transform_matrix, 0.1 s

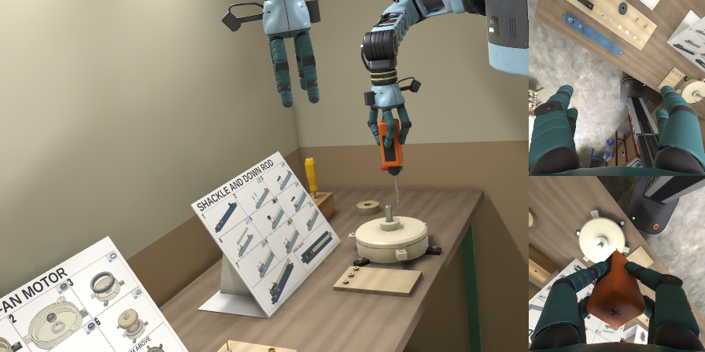R 312 -238 307, 0 0 -100, -32 95 0, 19, tips 20 -18 129, 19 17 129, -19 17 129, -19 -18 130. L 543 279 537, 0 0 -100, 0 -100 0, 112, tips 19 66 131, 19 -66 131, -19 -66 131, -19 66 131. Base. Camera 598 1224 677, 1 -96 -27, -99 3 -16
right matrix: -0.949 -0.315 0.005 0.312 -0.315 0.949 0.005 -0.238 -0.006 0.003 -1.000 0.307; gripper: 0.019; thumb: 0.020 -0.018 0.129; index: 0.019 0.017 0.129; middle: -0.019 0.017 0.129; ring: -0.019 -0.018 0.130
left matrix: 1.000 0.001 -0.003 0.543 0.001 -1.000 -0.001 0.279 -0.003 0.001 -1.000 0.537; gripper: 0.112; thumb: 0.019 0.066 0.131; index: 0.019 -0.066 0.131; middle: -0.019 -0.066 0.131; ring: -0.019 0.066 0.131
base: 0.000 0.000 0.000

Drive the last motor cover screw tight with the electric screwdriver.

right matrix: -0.949 -0.316 0.005 0.292 -0.316 0.949 -0.001 -0.300 -0.005 -0.002 -1.000 0.279; gripper: 0.004; thumb: 0.018 0.005 0.119; index: 0.020 -0.020 0.107; middle: -0.018 -0.019 0.107; ring: -0.018 0.019 0.107
left matrix: 1.000 0.001 -0.001 0.543 0.001 -1.000 0.000 0.278 -0.001 0.000 -1.000 0.538
